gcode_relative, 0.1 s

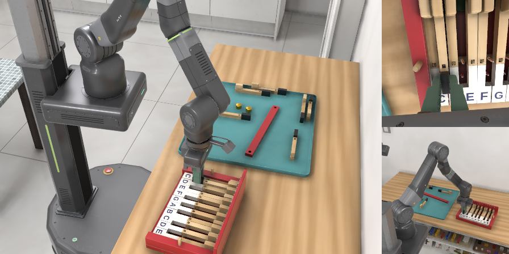R 446 -317 56, 1 0 -100, -14 -99 0, 11. Base. Camera 610 -1197 965, -16 76 -63, 98 20 -1

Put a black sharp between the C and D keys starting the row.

G91 G1 X0.0 Y0.0 Z-1.5 A0.0 B0.0 C-0.3 S0.0
